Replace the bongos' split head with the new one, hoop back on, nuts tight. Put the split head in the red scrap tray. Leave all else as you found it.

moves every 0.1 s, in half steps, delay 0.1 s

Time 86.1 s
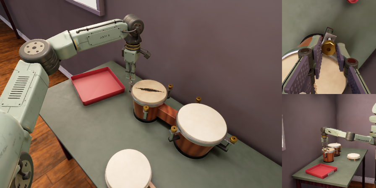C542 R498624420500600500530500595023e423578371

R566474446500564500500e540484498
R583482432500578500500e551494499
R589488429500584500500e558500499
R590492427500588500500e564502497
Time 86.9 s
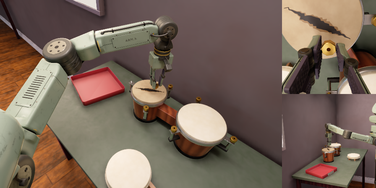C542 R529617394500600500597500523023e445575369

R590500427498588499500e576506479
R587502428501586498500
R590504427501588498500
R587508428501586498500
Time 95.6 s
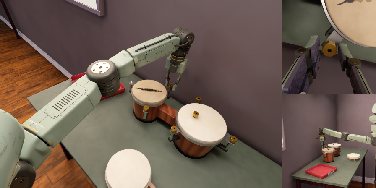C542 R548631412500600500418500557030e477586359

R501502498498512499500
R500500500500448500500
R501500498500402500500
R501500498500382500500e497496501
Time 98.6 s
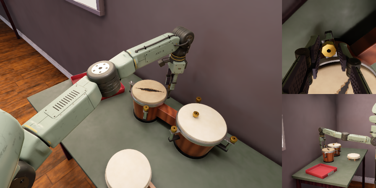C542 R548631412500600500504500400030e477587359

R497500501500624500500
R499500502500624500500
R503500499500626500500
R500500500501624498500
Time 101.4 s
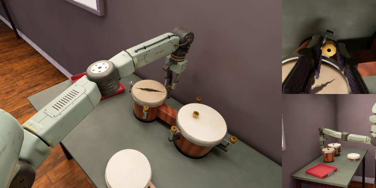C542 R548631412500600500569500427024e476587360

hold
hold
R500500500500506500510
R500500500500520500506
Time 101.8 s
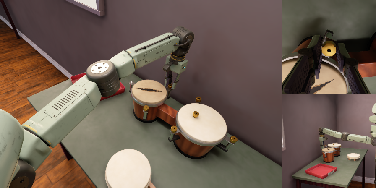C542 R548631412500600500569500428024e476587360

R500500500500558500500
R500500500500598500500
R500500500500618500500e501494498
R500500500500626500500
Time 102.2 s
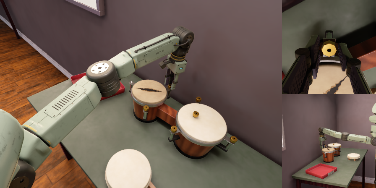C542 R548631412500600500526500403030e476588360

R500498500500622500500
R501500498500624500500
R500502500500624500500
R500500500500624500500e496496500
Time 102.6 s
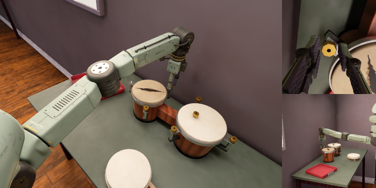C542 R548631412500600500441500419030e477587360

R500500500500624500500
R500498500500626500500
R500500500500622500500
R500500500500624500500
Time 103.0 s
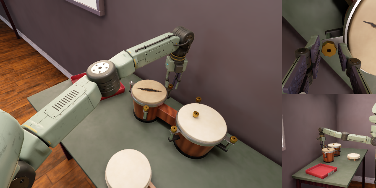C542 R548631412500600500400500494030e477587360

R500500500500626500500e498496499
R500500500500614500490
R499500502500568500500
R500500500498510499500
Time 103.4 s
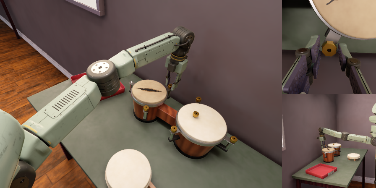C542 R548631412500600500429500570026e476587360

R500500500500448500500
R500500500500402500500
R500500500500382500494e497496501
R500500500500374500500
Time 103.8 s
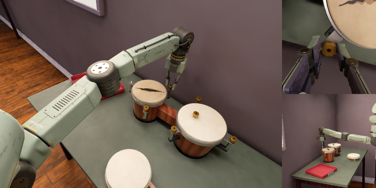C542 R548631412500600500406500533024e477587360

R500500500500378500500
R500500500500378500500
R500500500500378500500
R500500500500374500500e502496501
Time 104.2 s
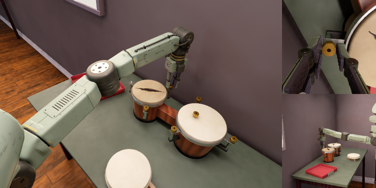C542 R548631412500600500415500448024e476587360

R500500500500374500500
R500500500499376502500
R500500500499376502500
R500500500500376500500e502496501
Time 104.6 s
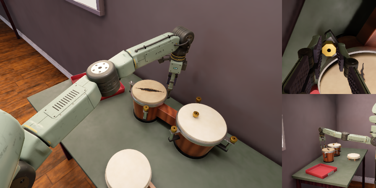C542 R548631412500600500488500401024e476587360

R500500500500378500500
R500500500500386500500
R500500500500426500500
hold
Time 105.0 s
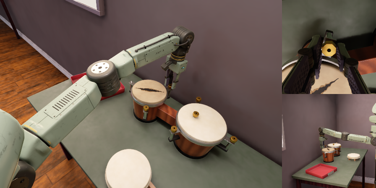C542 R548630412500600500565500424024e477587360

hold
R500500500500500500500
hold
R500500500500500500510
R500500500500506500506
R500500500500518500500
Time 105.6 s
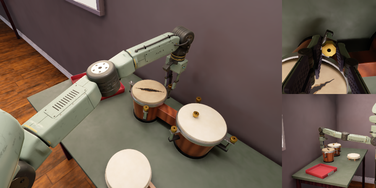C542 R548630412500600500569500428024e477587360

R500500500500558500500
R500500500500598500500
R500500500500620500500e498494499
R500502500500622500500
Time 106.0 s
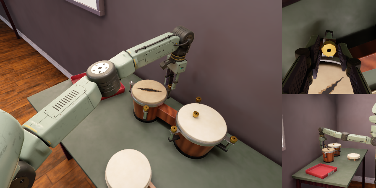C542 R548630412500600500537500407030e477587360

R500500500500624500500
R501500498500622500500
R500500500500622500500
R500500500500624500500e498496499
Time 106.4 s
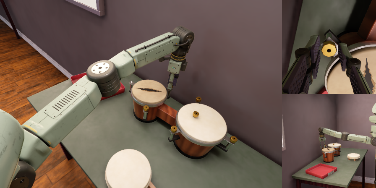C542 R548631412500600500451500413030e477587360

R500500500500624500500
R500500500500622500500
R500502500500624500500
R500502500500626500500
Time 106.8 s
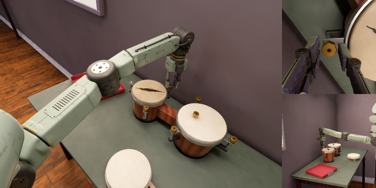C542 R548631412500600500402500482030e477587359

R500500500500624500500e500494500
R500498500500614500490
R500498500500566500500
R500500500498512499500
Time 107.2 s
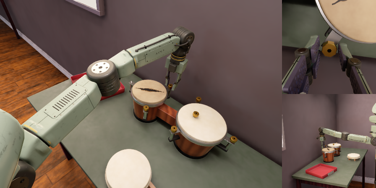C542 R548631412500600500423500564028e477586359

R500502500498448499500
R500502500500402500500
R500502500500380500493
R500502500500376500504e495496501
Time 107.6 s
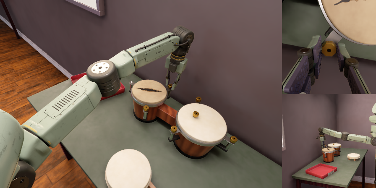C542 R548630412500600500409500542024e477587359

R500502500500378500500
R500502500500376500500
R500502500500374500500
R500502500500376500500
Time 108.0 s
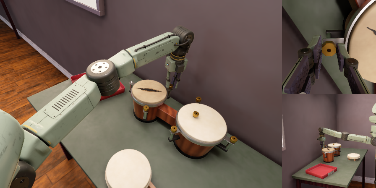C542 R548630412500600500410500457024e476587360

R500502500499376502500e500498496
R500502500499374502500
R500502500499378502500
R500502500500378500500
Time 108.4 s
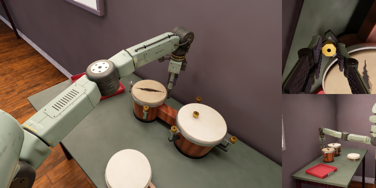C542 R548630412500600500478500403024e476587360

R500502500500376500500
R500502500500384500500e502496501
R500502500500428500500
R500502500500472500500
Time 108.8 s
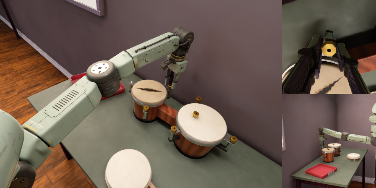C542 R548630412500600500560500420024e476587360

hold
hold
R500502500500506500510
R500502500500520500506
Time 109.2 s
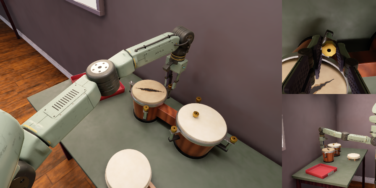C542 R548630412500600500569500428024e476587360

R500500500500558500500
R500498500500598500500
R500500500500618500500
R500500500500622500500
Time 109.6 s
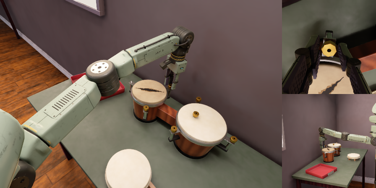C542 R548630412500600500536500407030e476587360

R500500500500626500500e501494498
R500500500500622500500
R500498500500624500500
R501500498500626500500
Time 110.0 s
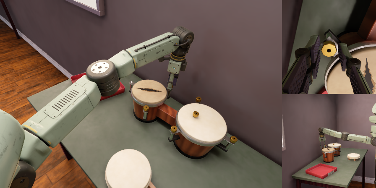C542 R548631412500600500452500412030e476587360

R500500500500624500500
R500500500500622500500e498496499
R500500500500622500500
R499500502500622500500
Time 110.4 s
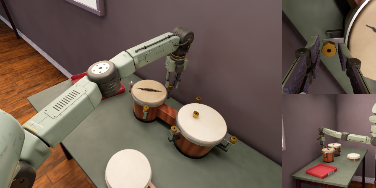C542 R548631412500600500401500484030e477587359

R500502500500624500500
R500500500501614498490
R500498500501568498500
R500500500500512500500e498492499
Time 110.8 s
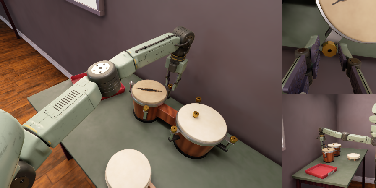C542 R548631412500600500423500564030e476587360

R500500500499446502500
R500500500500402500500
R500500500500380500500
R500500500500378500494
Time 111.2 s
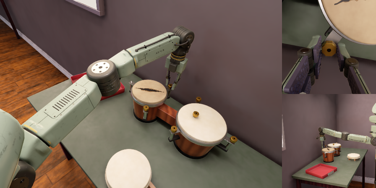C542 R548630412500600500409500542024e476587360

R500500500500374500500e502496501
R500500500500378500500
R500498500500378500500
R500498500500376500500
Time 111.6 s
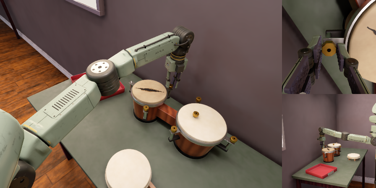C542 R548630412500600500410500457024e476587360

R500498500500376500500
R500498500500374500500e501494498
R500498500500378500500
R500498500500376500500
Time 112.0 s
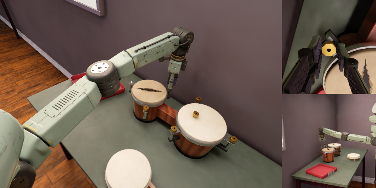C542 R548630412500600500476500403024e476587360

R500496500500378500500
R500496500500384500500
R500496500500426500500
hold
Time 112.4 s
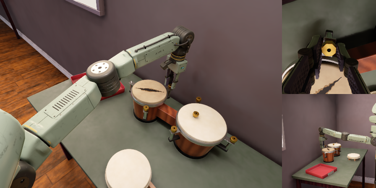C542 R548630412500600500560500420024e476587360

hold
hold
R500500500500500500500
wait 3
R500498500500506500510
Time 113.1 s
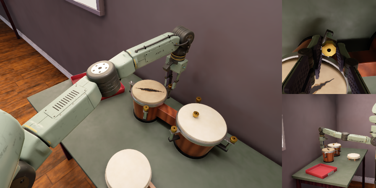C542 R548630412500600500569500428024e477587360

R500498500500520500506
R500498500500558500500
R500502500500598500500
R500504500500620500500
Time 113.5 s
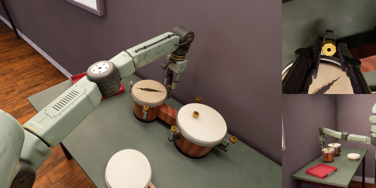C542 R548630412500600500546500411030e477587360

R500504500500614500490
R498502499500568500500
R500500500500512500500
R500500500500448500500e500492500
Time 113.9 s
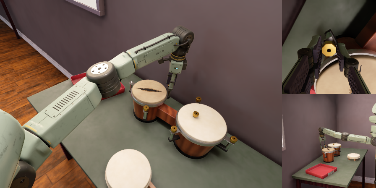C542 R548630412500600500485500401024e476588360

R501498498500402500500
R500496500500378500494
R500496500500382500500
R500498500500422500500
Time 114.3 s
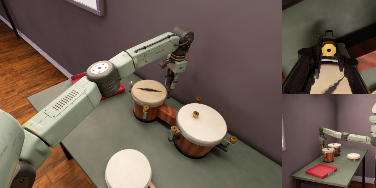C542 R548630412500600500551500414024e476588360

hold
hold
hold
R500484500
R501470498
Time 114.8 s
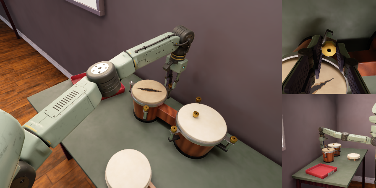C542 R548630412500600500569500428024e477588360

R504460493500498500500
R510462483
R527466460499494502500
R542472439500492500500e511484488
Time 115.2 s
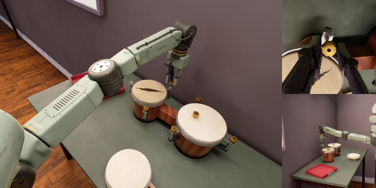C542 R549623410500600500570500428024e479584357

R554478418500488500500e510488490
R556486410500486500500e518494489
R562490404498486499500e529498482
R564494405498486499500e533502475
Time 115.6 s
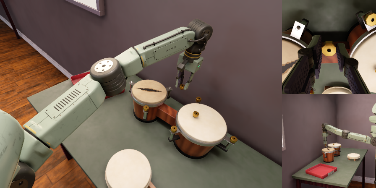C542 R559618395500600500575500434024e482582355

R565498403500486500500e540500467
R563502407500488500500e541500464
R561508410498488499500e542502462
R555514416498488499500
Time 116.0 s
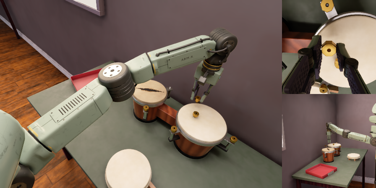C542 R572618375500600500581500442024e490582348

R539522440500490500500
R526528462
R512532484
R503530495
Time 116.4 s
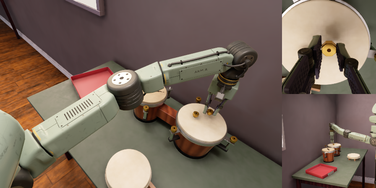C542 R581622362500600500585500448024e496584342

R500518500
hold
hold
hold
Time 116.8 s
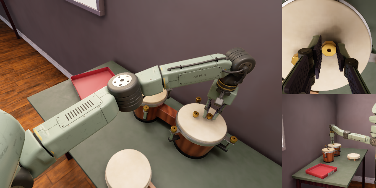C542 R582626361500600500585500448024e496587344

R500500500500500500510
hold
hold
hold
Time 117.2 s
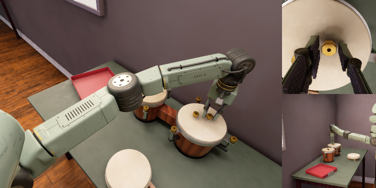C542 R582626361500600500585500448034e496586344

R497492501
R492476502500498500500
R476468505500496500510
R451472509500494500500
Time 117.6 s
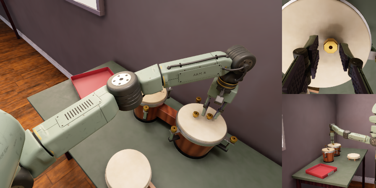C542 R580623361500600500586500448034e495586344

R428482514500492500500e422496568
R409488517500490500500e400480574
R399492518499488502500e391466565
R395496518497488501500e389472556
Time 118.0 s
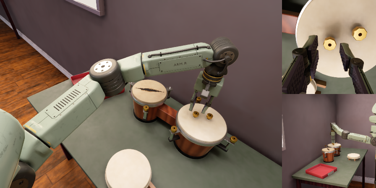C542 R565619364501600501589500454038e480583356

R398498517497488501500e397490547
R395500518497488501500e400502542
R395502518499488502500e393488531
R398506517499490502500e394476520
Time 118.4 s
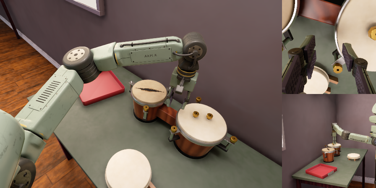C542 R543619368501600500592499461044e458580367

R398510517499488502500e397484515
R402512518497488501500e401500512
R418516515497490501500e417508508
R438520511
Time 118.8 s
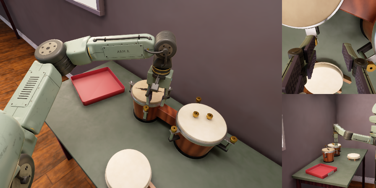C542 R523621372501600501595499469044e436577371

R462518506499496502500
hold
hold
R500500500
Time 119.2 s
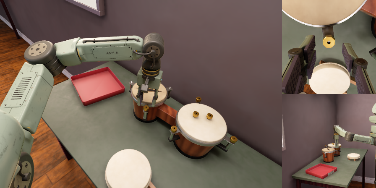C542 R516624373501600500596500471044e427579371

hold
R499510502500500500492
R499526502
R500536500500500500489
R500534500
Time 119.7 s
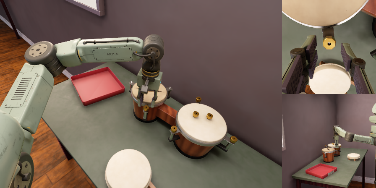C542 R516626373500600500596500471036e427581372

R500522500
R500512500
hold
R500500500
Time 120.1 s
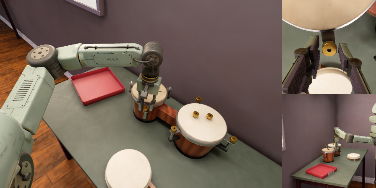C542 R516631373500600500596500471031e426583372

R500498500500500500483
hold
R500500500
hold
